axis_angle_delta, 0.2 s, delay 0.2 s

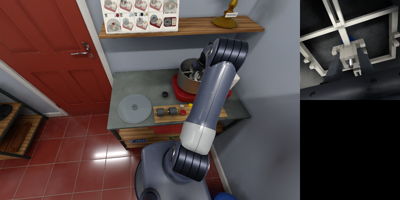R 618 -261 182, 19 0 -98, 2 100 1, 31. Base. Camera 13 145 773, 57 -6 -82, -11 -99 0

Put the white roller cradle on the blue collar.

position: -0.1 0.1 -1.1; rotation: 0.51 0.81 0.30 0.4; gripper: 2.0
base: 0.0 0.0 0.0
